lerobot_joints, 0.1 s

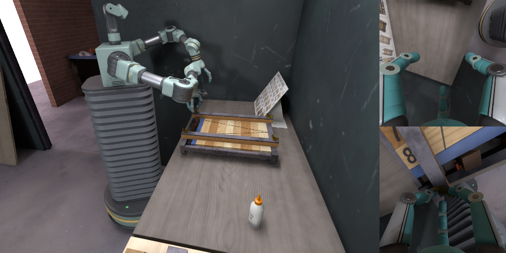R joints 72 39 -78 116 -143 118 25, 438 -165 131, 0 0 -100, -99 -16 0, 25, tips 0 -20 146, 20 10 147, -18 10 147. L joints 107 18 -109 97 -110 80 -108, 547 34 240, 23 -8 -97, -93 -31 -20, 100, tips 0 58 147, 51 -29 146, -50 -29 147. Torso joints 430. Base. Camera 186 -1344 663, 16 86 -48, 98 -20 -3
{"right_j1.pos": 71.9, "right_j2.pos": 39.2, "right_j3.pos": -78.2, "right_j4.pos": 115.6, "right_j5.pos": -142.9, "right_j6.pos": 118.2, "right_j7.pos": 25.4, "right_grip.pos": 18, "right_thumb_x.pos": 0.0, "right_thumb_y.pos": -19.6, "right_thumb_z.pos": 146.4, "right_index_x.pos": 20.1, "right_index_y.pos": 10.0, "right_index_z.pos": 147.3, "right_middle_x.pos": -17.5, "right_middle_y.pos": 9.8, "right_middle_z.pos": 146.5, "left_j1.pos": 107.4, "left_j2.pos": 18.4, "left_j3.pos": -108.6, "left_j4.pos": 96.6, "left_j5.pos": -110.2, "left_j6.pos": 80.4, "left_j7.pos": -108.0, "left_grip.pos": 70, "left_thumb_x.pos": 0.0, "left_thumb_y.pos": 57.5, "left_thumb_z.pos": 146.6, "left_index_x.pos": 50.7, "left_index_y.pos": -29.2, "left_index_z.pos": 146.5, "left_middle_x.pos": -50.0, "left_middle_y.pos": -29.0, "left_middle_z.pos": 146.6, "t1.pos": 430.2, "forward.pos": 0.0, "left.pos": 0.0, "turn_left.pos": 0.0}

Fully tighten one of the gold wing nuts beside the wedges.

{"right_j1.pos": 71.8, "right_j2.pos": 39.3, "right_j3.pos": -78.0, "right_j4.pos": 115.6, "right_j5.pos": -143.0, "right_j6.pos": 118.2, "right_j7.pos": 25.7, "right_grip.pos": 15, "right_thumb_x.pos": 0.0, "right_thumb_y.pos": -20.8, "right_thumb_z.pos": 146.7, "right_index_x.pos": 12.0, "right_index_y.pos": 11.0, "right_index_z.pos": 144.3, "right_middle_x.pos": -16.9, "right_middle_y.pos": 10.2, "right_middle_z.pos": 146.8, "left_j1.pos": 107.4, "left_j2.pos": 18.3, "left_j3.pos": -108.6, "left_j4.pos": 96.6, "left_j5.pos": -110.2, "left_j6.pos": 80.4, "left_j7.pos": -108.0, "left_grip.pos": 70, "left_thumb_x.pos": 0.0, "left_thumb_y.pos": 57.7, "left_thumb_z.pos": 146.2, "left_index_x.pos": 50.9, "left_index_y.pos": -29.1, "left_index_z.pos": 146.2, "left_middle_x.pos": -50.6, "left_middle_y.pos": -29.1, "left_middle_z.pos": 146.5, "t1.pos": 430.2, "forward.pos": 0.0, "left.pos": -0.1, "turn_left.pos": 0.0}
